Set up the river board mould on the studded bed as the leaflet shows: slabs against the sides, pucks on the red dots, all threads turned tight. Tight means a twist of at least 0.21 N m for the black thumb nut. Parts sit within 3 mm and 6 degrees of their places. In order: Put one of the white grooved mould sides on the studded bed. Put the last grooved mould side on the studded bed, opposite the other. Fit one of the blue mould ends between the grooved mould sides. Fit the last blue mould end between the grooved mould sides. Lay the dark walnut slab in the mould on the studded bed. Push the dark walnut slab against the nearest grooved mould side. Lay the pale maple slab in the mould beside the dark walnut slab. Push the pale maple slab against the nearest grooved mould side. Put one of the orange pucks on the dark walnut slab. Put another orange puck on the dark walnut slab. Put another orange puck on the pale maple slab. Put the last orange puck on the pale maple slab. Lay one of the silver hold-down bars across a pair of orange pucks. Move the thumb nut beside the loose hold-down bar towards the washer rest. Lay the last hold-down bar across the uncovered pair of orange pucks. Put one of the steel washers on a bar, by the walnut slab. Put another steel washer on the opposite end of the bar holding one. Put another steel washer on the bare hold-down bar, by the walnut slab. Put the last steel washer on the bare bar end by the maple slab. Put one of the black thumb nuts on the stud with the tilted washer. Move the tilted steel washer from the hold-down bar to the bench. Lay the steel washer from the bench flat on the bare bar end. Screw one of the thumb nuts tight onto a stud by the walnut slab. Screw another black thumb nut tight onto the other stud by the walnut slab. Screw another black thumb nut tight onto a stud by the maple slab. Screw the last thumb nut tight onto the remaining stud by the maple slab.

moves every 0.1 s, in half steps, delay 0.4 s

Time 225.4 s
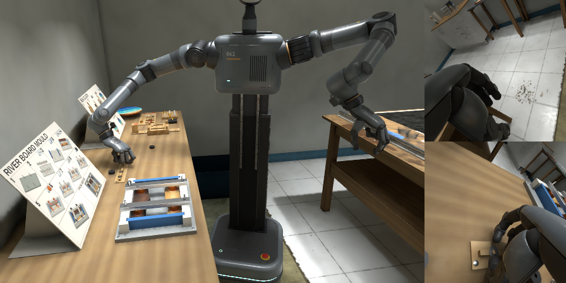C521 R394647560499600500591501459011t517527608i526565609m506543574r487540567e417554626 L619596473500600500416500554039t517481624i526425625m506426625r487460566e652508545

Rt500498500i500499500
Rt501500499i500498499r500500499
Rt501503498i500497498m500500497r500500497
R500488500t501503499
R500462500t500504499i499496498m500500497r500500497
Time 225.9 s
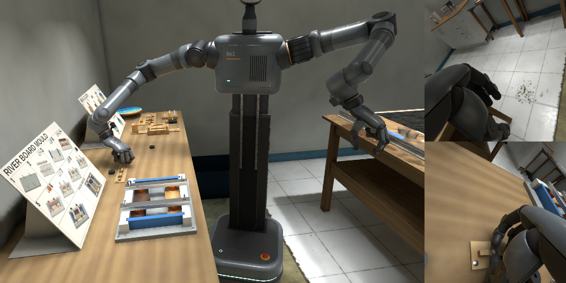C521 R395646560499600500591501459004t517531608i525558610m506543574r487540567e417554626 L619596473500600500416500554039t517481624i526425625m506426625r487460566e652508545

R500432500m500500497r500500497
R507408496m500500497r500500497
R526406478499506498500t501504499m500500497r500500497e496434519
R550422453499518498500m500500497
R570450432502526499500
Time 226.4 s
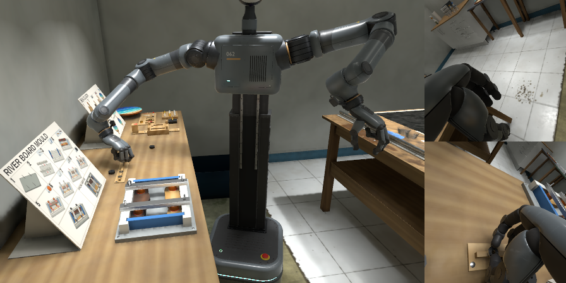C521 R394641560499600500591501459003t517531607i525556608m506544571r487540563e416548629 L619596473500600500416500554039t517481624i526425625m506426625r487460566e652508545

R584476423502528499500m500501498r500501499e494472492
R587492418499532498500e490470478
R588498416499536498500
R587500418498536501500m500500499r500501499
R584500421498536501500
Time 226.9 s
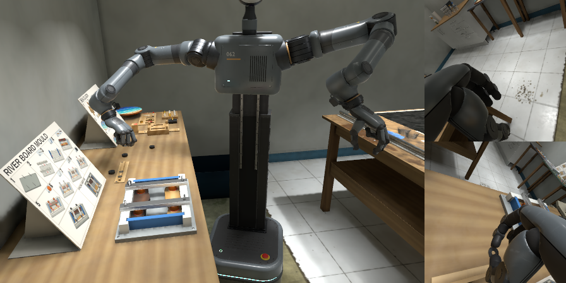C521 R407622548499600500584501447003t516531608i525556608m506544567r487540559e415535631 L619596473500600500416500554039t517481624i526425625m506426625r487460566e652508545

R580500425497534499500e487484448
R575498429497532499500e490534471
R576500430497530499500e495582484 Le501498502
R581500427497530499500e503624486
R586500419497534499500
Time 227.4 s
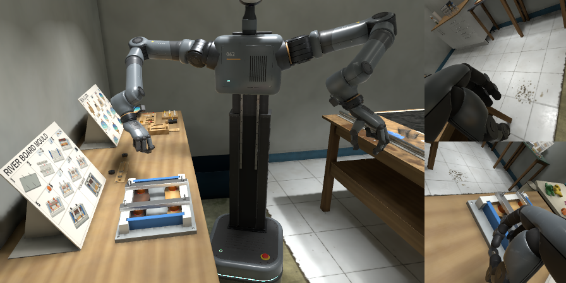C521 R431621527499600502563502422003t517531608i525556608m506544565r487542558e411526617 L619596473500600500416500554039t517481624i526425625m506426625r487460566e652508545

R585500418497532502500
R581502423497526502500
R570508435498520501500
R557516448498516501500
R537524469
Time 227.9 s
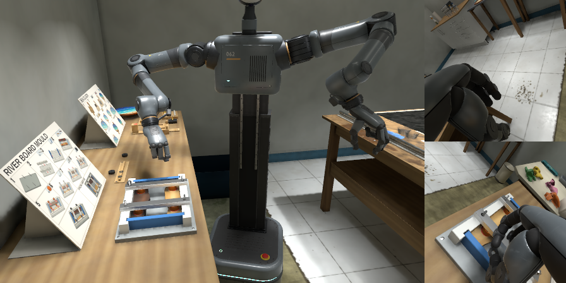C521 R452621507500600501537501407002t517531608i525556608m506544565r487542558e414558609 L619596473500600500416500554039t517481624i526425625m506426625r487460566e652508545

R516530487
R503524498
hold
hold
hold
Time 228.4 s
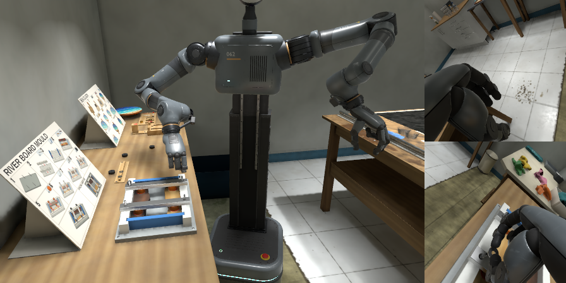C521 R467625494500600501523501403002t517531608i525556608m506544565r487542558e422574597 L619596473500600500416500554039t517481624i526425625m506426625r487460566e652508545

R500500500
R499504498500502500500
R497506499
R497508499
R500510500
R501512502
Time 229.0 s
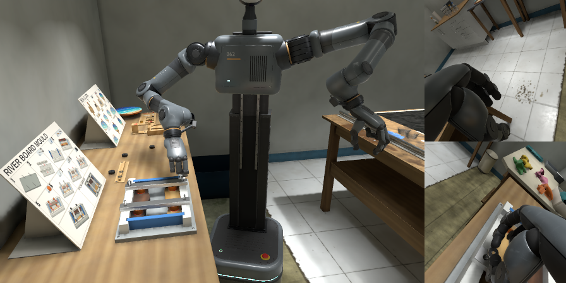C521 R467628493499600500522500403002t517531608i525556608m506544565r487542558e423575597 L619596473500600500416500554039t517481624i526425625m506426625r487460566e652508545

R500512500
R500500500
hold
hold
hold
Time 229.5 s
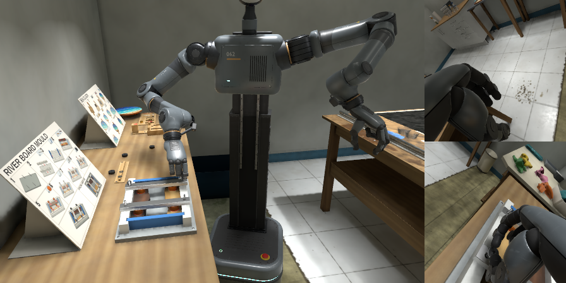C521 R467631493500600500522500402002t516531608i525556608m506544565r487542558e423576598 L619596473500600500416500554039t517481624i526425625m506426625r487460566e652508545

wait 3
R497500499
R494502499
R496502498499498498500
hold
R499502498500500500500
R502504499
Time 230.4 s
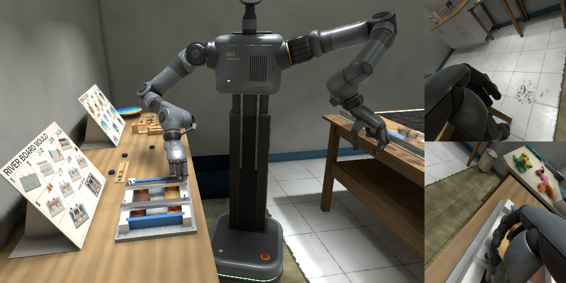C521 R467630493500600500522500402002t517531608i525556608m506544565r487542558e423576598 L619596473500600500416500554039t517481624i526425625m506426625r487460566e652508545

hold
R501502502
hold
R499502503
hold
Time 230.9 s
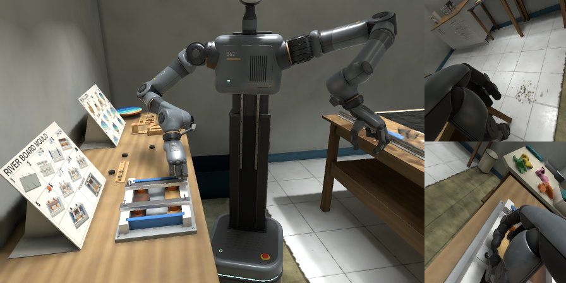C521 R467631493500600500523500403002t517531608i525556608m506544565r487542558e423576597 L619596473500600500416500554039t517481624i526425625m506426625r487460566e652508545

R497502502
R496502501
R497502499
R497502499
R500502500
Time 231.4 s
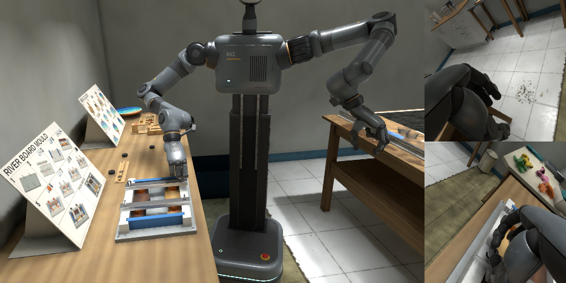C521 R467631493500600500523500403002t517531608i525556608m506544565r487542558e423576598 L619596473500600500416500554039t517481624i526425625m506426625r487460566e652508545

hold
hold
hold
R500500500
R500506500
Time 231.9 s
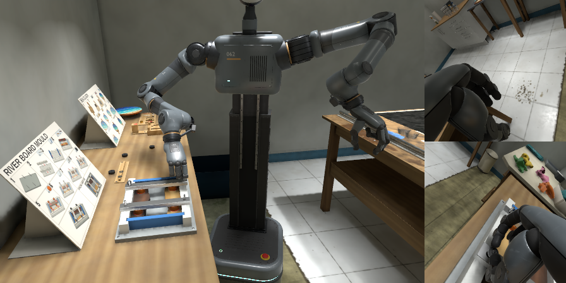C521 R467632493500600500523500403002t517532608i525556608m506544565r487542558e424576598 L619596473500600500416500554039t517481624i526425625m506426625r487460566e652508545

R500510500
R500512500
R500512500
R500510500
R500510500
R500500500
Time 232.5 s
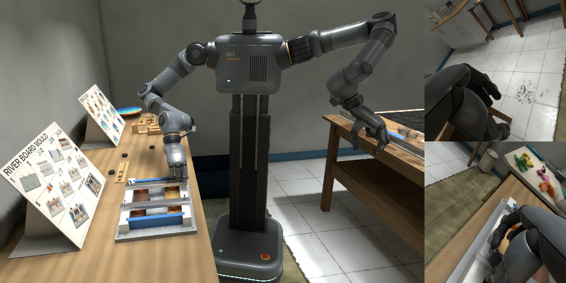C521 R467633493500600500523500403002t517532608i525556608m506544565r487542558e424577598 L619596473500600500416500554039t517481624i526425625m506426625r487460566e652508545

hold
hold
hold
hold
hold
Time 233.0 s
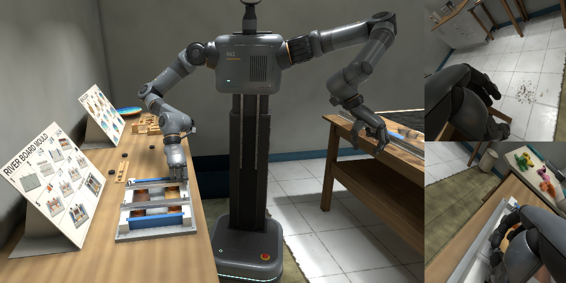C521 R467634493500600500523500403002t517531607i525556608m506544565r487542558e424577598 L619596473500600500416500554039t517481624i526425625m506426625r487460566e652508545

Rt501502499i500497499
Rt500501500i500499500
Rt500499500i500501500
Rt500498500i500502500
Rt500497500i500503500
Rt500497500i500503500
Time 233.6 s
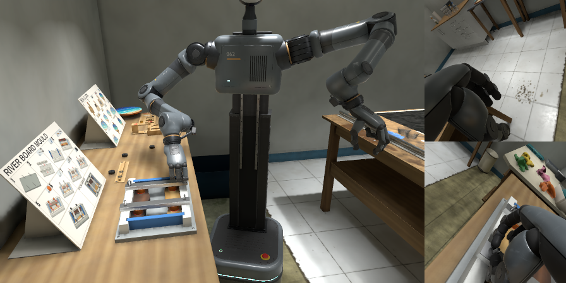C521 R467634493500600500523500403002t517531607i525556609m506544565r487542558e424577598 L619596473500600500416500554039t517481624i526425625m506426625r487460566e652508545

Rt500494500i501507500m500500502r500499502
Rt500495501m500499505r500499505
Rt500498500m500499507r500499505
Rm500500506r500499505
R500494500t501501500m500500504r500499504
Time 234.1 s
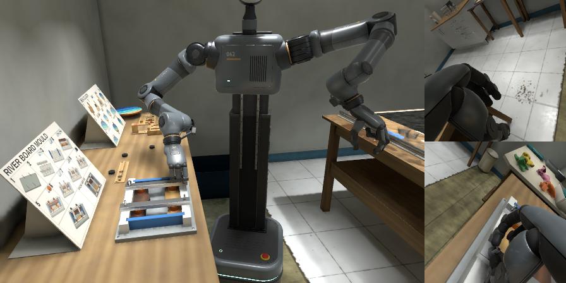C521 R467634493500600500523500403007t517529607i525560609m506544565r487542558e424577598 L619596473500600500416500554039t517481624i526425625m506426625r487460566e652508545

R500470500t500502500m500500503r500500503
R492444503m500500502
R468426514500492500500
R441426530500484500500
R413452546502472499500
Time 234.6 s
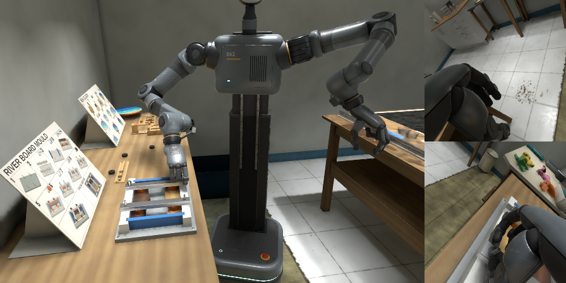C521 R467633493500600500523500403012t517526607i526565609m506543573r487540566e424576598 L619596473500600500416500554039t517481624i526425625m506426625r487460566e652508545

R395480555502460499500
R389494557500456500500e472382540
R386500556500454500500e487414528
R386500556502452499500
R386498556502450499500
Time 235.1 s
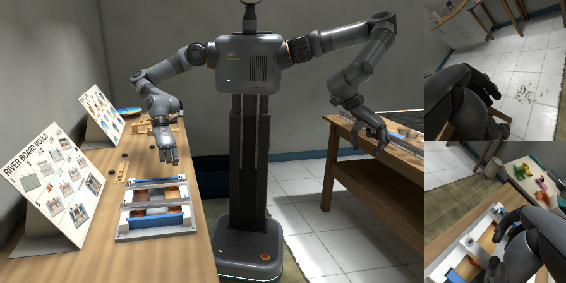C521 R452617500500600500538500408011t517527607i526565609m506544575r487540567e412552607 L619596473500600500416500554039t517481624i526425625m506426625r487460566e652508545

R387502558500450500500
R387508558502452499500
R398526553502458499500
R416546543502468499500
R447564528503480501500
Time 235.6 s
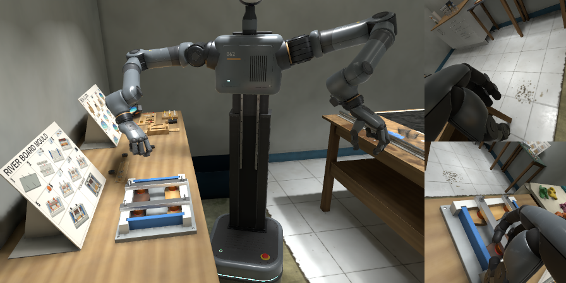C521 R422616516499600500575500434011t517527607i526565609m506544575r487540567e410541613 L619596473500600500416500554039t517481624i526425625m506426625r487460566e652508545

R477570513
R493560504501498502500
R499544503
R501524502
hold
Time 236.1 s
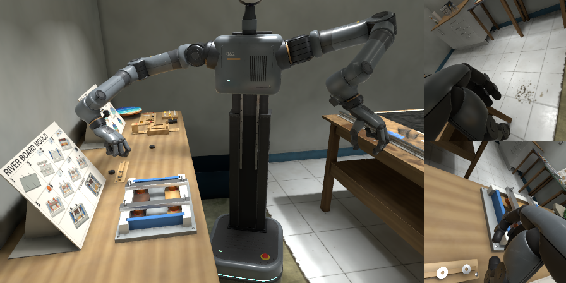C521 R400627526501600500591499458011t517527607i526565609m506544575r487540567e412553608 L619596473500600500416500554039t517481624i526425625m506426625r487460566e652508545

hold
hold
R500518500
R500534500
R500542500e505516485
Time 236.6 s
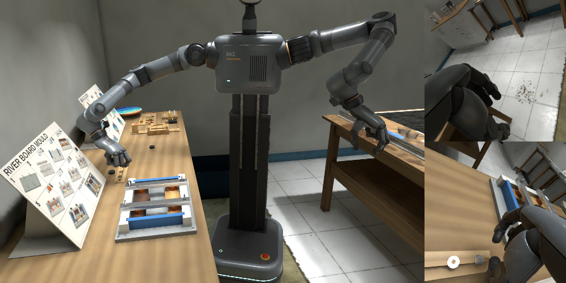C521 R400635527500600500591500458011t517527607i526565609m506544575r487540567e413556607 L619596473500600500416500554039t517481624i526425625m506426625r487460566e652508545

R497542499e506516484
R498536501
R500526500
hold
R500502500
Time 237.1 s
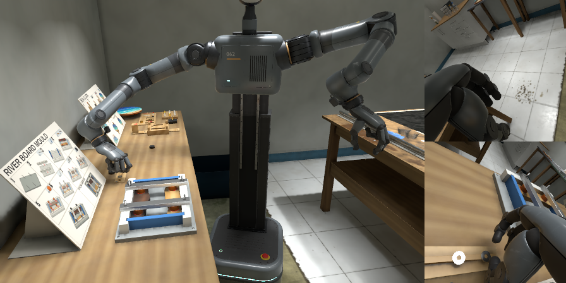C521 R399643527500600500591500458011t517527607i526565609m506544575r487540567e414560604 L619596473500600500416500554039t517481624i526425625m506426625r487460566e652507545

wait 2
Rt500504500i499495500
hold
Ri499495500
Rt500502500i499495500
Rt500502500i499495500
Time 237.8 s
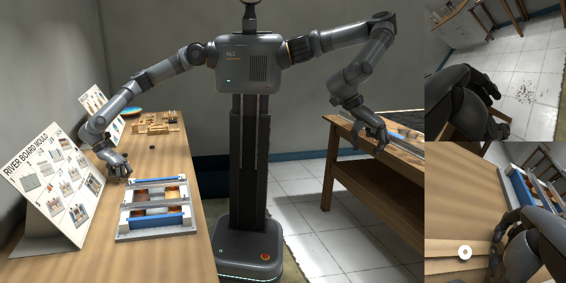C521 R399647527500600500591500458010t517527607i526565609m506544575r487540567e415562602 L619596473500600500416500554039t517481624i526425625m506426625r487460566e652507545

Rt501498500i500500499
Rt501501499i500499498m500500498r500500499
Rt501502499i500498499m500500497r500500497
R500486500t501503499i500496499m500500497
R500460500t500503499m500500497r500500497
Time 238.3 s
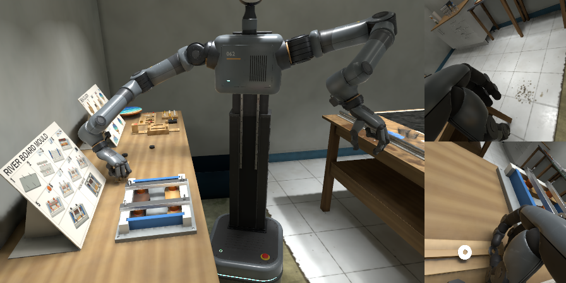C521 R399646527500600500591500458003t517531607i525557609m506544575r487540567e415562602 L619596473500600500416500554039t517481624i526425625m506426625r487460566e652507545

R499430496t500504499m500500497r500500497
R504404488500502500500i500496499m500500497r500500497
R513404462500510500500m500500497r500500497
R528426426502524499500m500500497
R537454396502536499500e496498462
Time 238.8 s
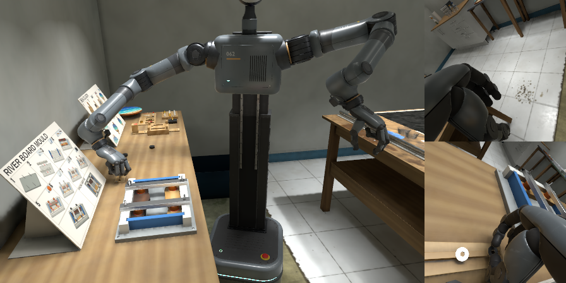C521 R399641527500600500591500458003t517531607i525557608m506544571r487541563e414558605 L619596473500600500416500554039t517481624i526425625m506426625r487460566e652507545

R541480384499542498500t502505498i500496498m500501498r500501499e501512451
R542496381499546498500e508522447
R546500381498548501500
R545500379498550501500
R545500379498550501500
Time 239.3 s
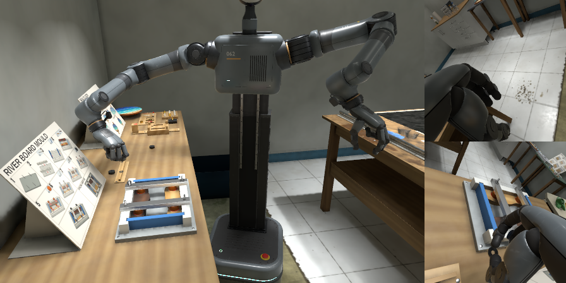C521 R406621509500600501580501440003t516531608i525556609m506544566r487541559e412554599 L619596473500600500416500554039t517481624i526425625m506426625r487460566e652508545

R543500383498546501500
R542502389497540502500
R536506402497534502500
R531512420498526501500
R522520442499516503500
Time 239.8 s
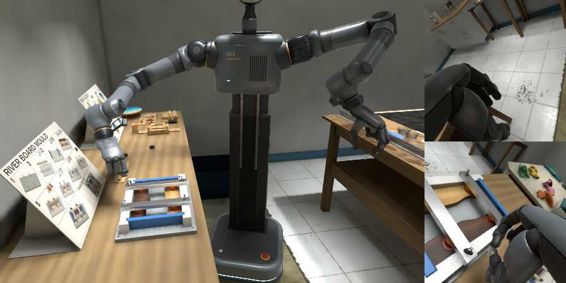C521 R418621476501600501546501411003t517531608i525556609m506545565r487541559e417560580 L619596473500600500416500554039t517481624i526425625m506426625r487460566e652507545

R512532471
R503530491498502501500
hold
hold
hold
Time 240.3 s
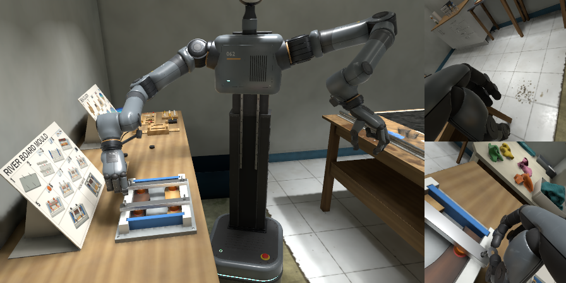C521 R426624454501600501523501403003t517531608i525556609m506545565r487541559e426565564 L619596473500600500416500554039t517481624i526425625m506426625r487460566e652507545

hold
R500502500
R499504498498500501500
R499506498
R500508500
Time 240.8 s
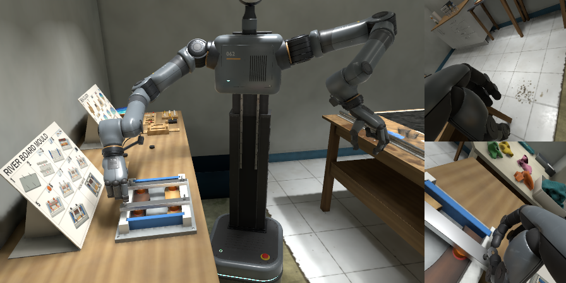C521 R426627454500600500523500403003t517531608i525556609m506545565r487541559e427566564 L619596473500600500416500554039t517481624i526425625m506426625r487460566e652507545

R500510500
R501512502
R501512502
R500512500
R500510500
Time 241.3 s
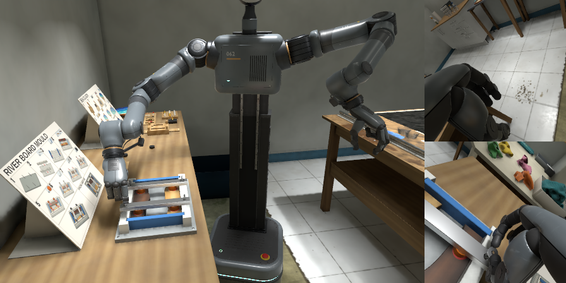C521 R426629454500600500522500403003t517531608i525556609m506545565r487541559e428567564 L619596473500600500416500554039t517481624i526425625m506426625r487460566e652507545

R500510500
R498512501
R500512500
R500510500
R500500500
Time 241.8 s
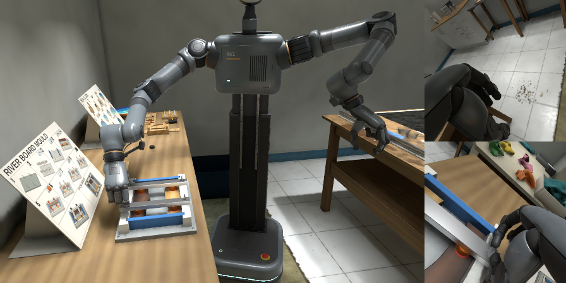C521 R426632454500600500523500403003t517531608i525556609m506545565r487541559e429568564 L619596473500600500416500554039t517481624i526425625m506426625r487460566e652507545

hold
hold
hold
hold
hold
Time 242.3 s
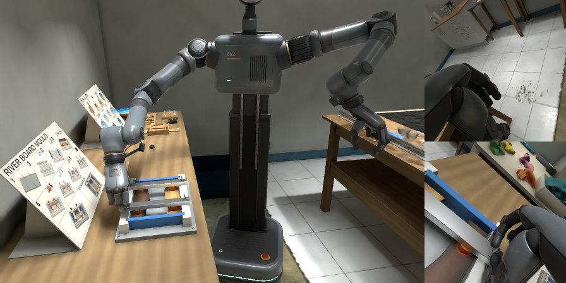C521 R426634454500600500523500403003t517531607i525556609m506545565r487541559e429568563 L619596473500600500416500554039t517481624i526425625m506426625r487460566e652507545

Rt502504499r500501499
R501500502t501502500i500498499
Rt500499500i500501500r500499500
Rr500499501
Rt500498500i500502500
Rt500497500i500503500
Rt500494500i501505500
Ri500506500m500499505r500499504
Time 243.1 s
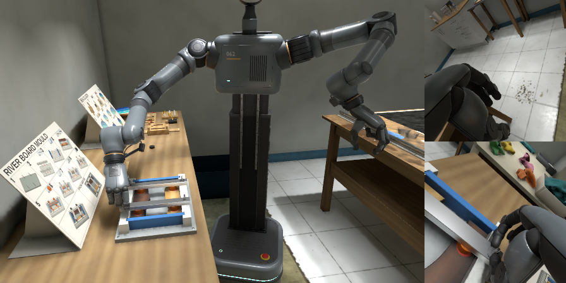C521 R426633454500600500522500403003t517531608i525557609m506545565r487542558e429568564 L619596473500600500416500554039t517481624i526425625m506426625r487460566e652507545

Rt500498500m500500506r500499505
Rt500502500m500500506r500499505
R500498500m500500505r500500504
R500478500
R498450501500502500500t500501500
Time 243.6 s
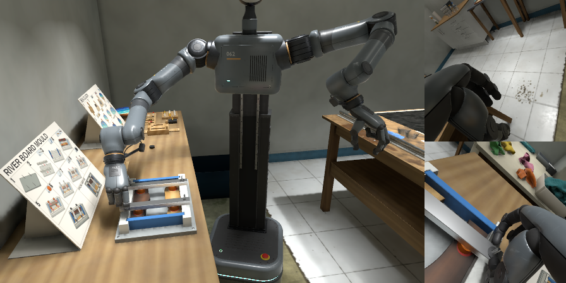C521 R426634454500600500522500403012t517525607i525563609m506544568r487541561e429568564 L619596473500600500416500554039t517481624i526425625m506426625r487460566e652507545

R489430524500508500500
R480424554500518500500
R471444586502534499500
R465472607502546499500
R463492611502552499500
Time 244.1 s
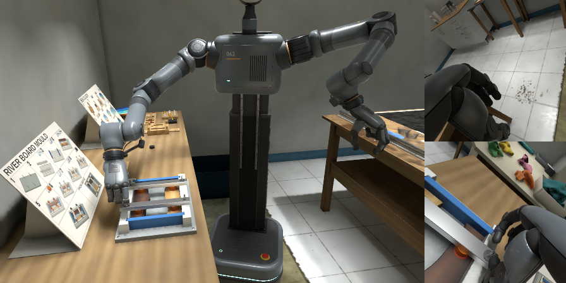C521 R426626454500600499521500402010t517527607i526564609m506544574r487540566e425566567 L619596473500600500416500554039t517481624i526425625m506426625r487460566e652507545

R465498607501556497500
R468500600502556499500
R468502597500556500500
R467502596500556500500
R467502596502556499500
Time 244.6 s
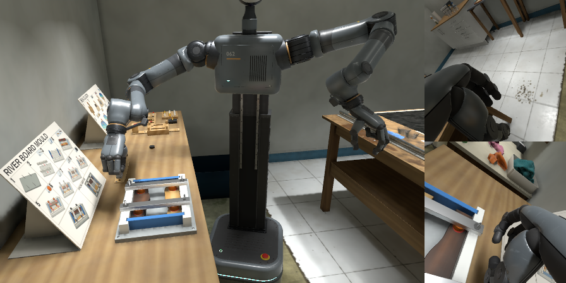C521 R417616480500600500483500401010t517528607i526564609m506544574r487540566e415562596 L619596473500600500416500554039t517481624i526425625m506426625r487460566e652507545

R466502597503556501500
R465502600503558501500
R464504605502558499500
R463506611502556499500e524496568
R465522607503550501500e526498562
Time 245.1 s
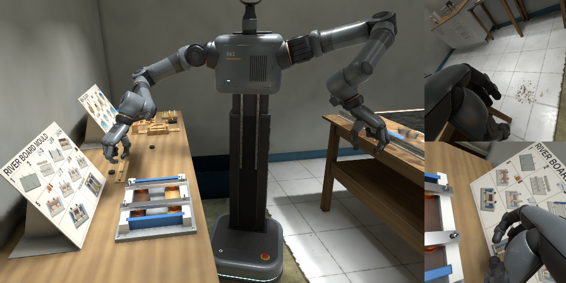C521 R409616506500600499436500423010t517528607i526564609m506544574r487540566e416560618 L619596473500600500416500554039t517481624i526425625m506426625r487460566e652507545

R469544595503544501500
R478562565503530501500
R489572531503514501500
R498562508
R501548502
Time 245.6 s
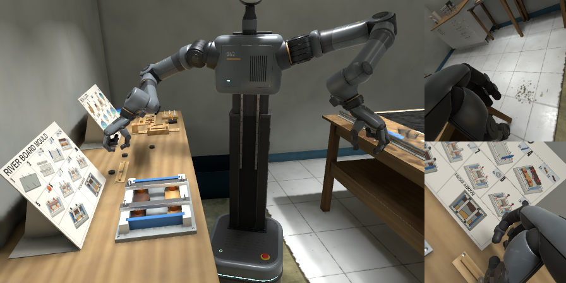C521 R400619534500600499407500463010t517528607i526564609m506544574r487540566e424561635 L619596473500600500416500554039t517481624i526425625m506426625r487460566e652507545

R501528502e501506494
hold
hold
hold
R499518498
